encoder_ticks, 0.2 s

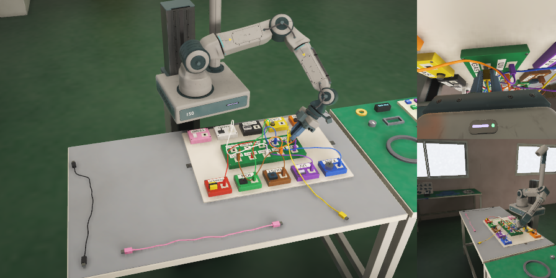R joints -84 72 -50 88 28 72 127, 387 316 61, -9 -61 -79, 99 -14 0, 15. Torso joints 592. Base. Camera 1667 -583 1241, -73 29 -62, 37 93 0
1095,2869,1481,3047,2363,2863,3495,15,592,0,0,2048

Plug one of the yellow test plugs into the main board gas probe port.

1098,2870,1488,3045,2361,2858,3499,0,592,0,0,2048
